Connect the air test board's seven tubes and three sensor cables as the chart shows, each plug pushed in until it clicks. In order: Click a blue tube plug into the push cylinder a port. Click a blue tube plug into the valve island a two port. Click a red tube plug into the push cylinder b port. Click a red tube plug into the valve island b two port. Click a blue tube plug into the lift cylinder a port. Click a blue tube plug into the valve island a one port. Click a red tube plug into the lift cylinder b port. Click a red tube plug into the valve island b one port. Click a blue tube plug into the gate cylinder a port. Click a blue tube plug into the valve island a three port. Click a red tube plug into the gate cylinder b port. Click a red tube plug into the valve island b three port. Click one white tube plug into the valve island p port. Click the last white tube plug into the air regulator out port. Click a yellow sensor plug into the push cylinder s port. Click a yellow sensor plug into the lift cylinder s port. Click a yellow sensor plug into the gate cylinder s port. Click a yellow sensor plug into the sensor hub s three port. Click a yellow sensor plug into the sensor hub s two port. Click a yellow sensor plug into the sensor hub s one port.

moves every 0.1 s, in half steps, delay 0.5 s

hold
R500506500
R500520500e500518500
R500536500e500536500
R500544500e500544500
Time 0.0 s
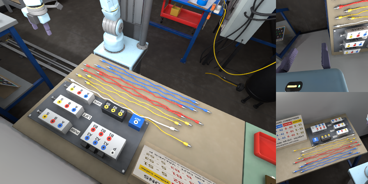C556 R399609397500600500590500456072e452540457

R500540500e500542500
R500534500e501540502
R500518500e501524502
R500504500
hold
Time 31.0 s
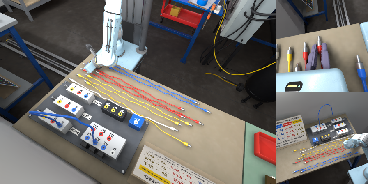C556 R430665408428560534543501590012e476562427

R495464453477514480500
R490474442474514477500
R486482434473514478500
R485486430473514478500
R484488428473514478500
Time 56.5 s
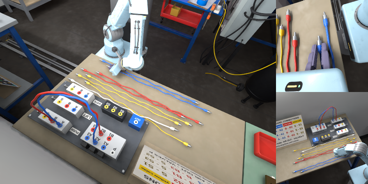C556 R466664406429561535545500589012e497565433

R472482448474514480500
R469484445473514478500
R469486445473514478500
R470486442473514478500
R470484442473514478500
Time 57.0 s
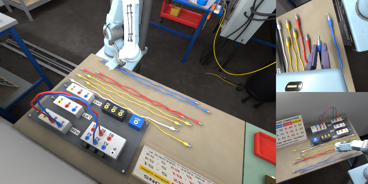C556 R464653399441575530553508585012e486558442

R468484444473514478500
R470486442473516478500
R470486442473516478500
R471484444473514478500
R468482444473514478500
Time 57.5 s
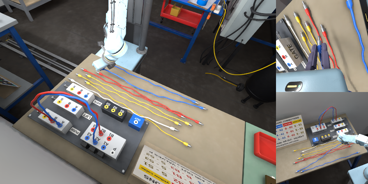C556 R456649385460590516566516573012e477555443

R470484442473514478500
R470484442473514478500
R469482445473514478500e483504485
R469482445473514478500
R470482442473514478500
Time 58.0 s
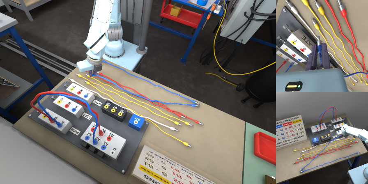C556 R447644369480598495579519558012e470555442

R470482442474514480500
R477488439474514480500
R485496436474514480500
R492506432478512482500
R502512435482510484500
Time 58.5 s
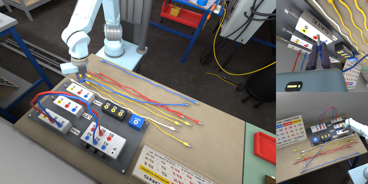C556 R439639353498596471590514542012e465556438

R508518443484508487500
R512520457488506492500
R509518475
R507514489498500497500
R503508498
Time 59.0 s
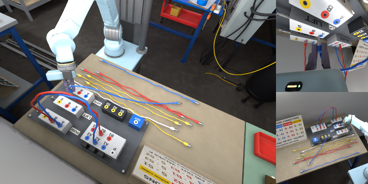C556 R432637336509586449596506527012e457560430

R502504499
hold
hold
hold
hold
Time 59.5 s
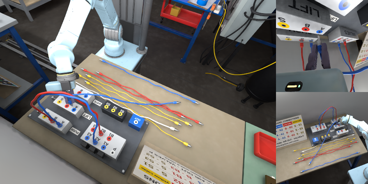C556 R434642326512580441597501522012e454564424

R502504496499500498500
R504506489495500497500
R504508489495500497500
R503510495
R502512499499500498500
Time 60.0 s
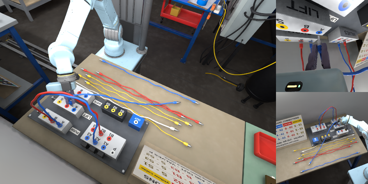C556 R434642326513580441597501522012e454564424

R500514500
R499516498
R502518499
R501520502
R501524502
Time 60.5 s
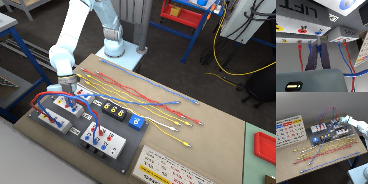C556 R435644324514578439597500523012e452565422

R501524502
R503526500
hold
hold
R501508502503500500515
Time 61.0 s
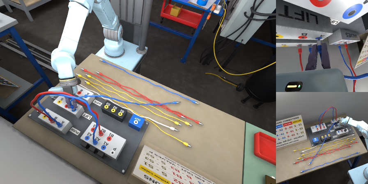C556 R435648324514577438597500522012e451566421

R501502502500500500509
R500496500
R498494501
R500496503
R499494511500500500503
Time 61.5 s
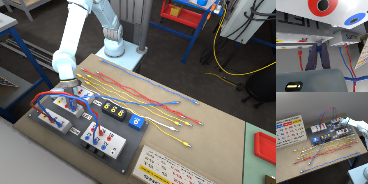C556 R435650324514577437597500522012e449567421

R496486524502500499500
R495480535503502498503
R492474547506506495500
R490470554511508494500
R494470551515512490500
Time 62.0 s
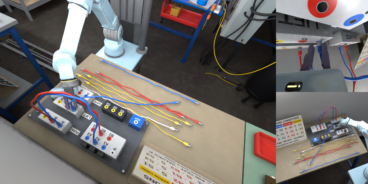C556 R435650324514577437597501522021e449566421

R505476545522518485500
R522486534525520483500
R540494522525522483500
R560504511526522482500
R573508506526522482503e542506485
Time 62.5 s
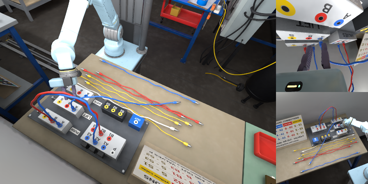C556 R433643335514579440598496518026e451561430

R577510500525522483500
R580510501525520483500
R577512503526520482500
R578510502525522483500
R580510501525522483500
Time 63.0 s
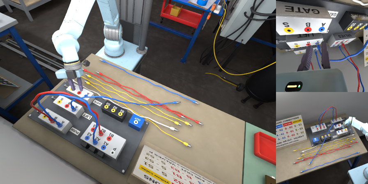C556 R441640343517588455598479496026e459558433

R580510501525522480500
R577510500525522480500
R578508502525520483500
R578508502525520483500
R578508502523522481500
